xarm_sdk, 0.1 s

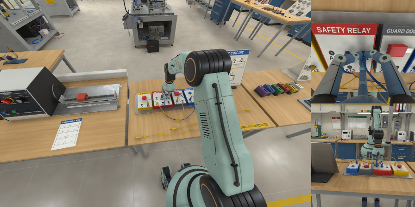R 577 26 69, 2 0 -100, -50 -87 0, 6, tips 0 -9 145, 10 5 146, -11 5 146. Base. Camera 42 200 715, 58 -8 -81, -14 -99 0
arm.set_servo_cartesian([576.6, 26.3, 68.9, -179.7, -1.0, -30.1])
arm.set_gripper_position(35)
arm.move_thumb(0.0, -9.3, 145.1)
arm.move_index(10.0, 5.1, 145.8)
arm.move_middle(-10.9, 5.3, 145.9)
base.move(0.0, 0.0, 0.0)

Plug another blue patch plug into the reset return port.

arm.set_servo_cartesian([576.4, 25.3, 63.9, -179.8, -0.7, -30.1])
arm.set_gripper_position(11)
arm.move_thumb(0.0, -10.3, 145.1)
arm.move_index(11.0, 6.1, 145.8)
arm.move_middle(-11.9, 6.3, 145.9)
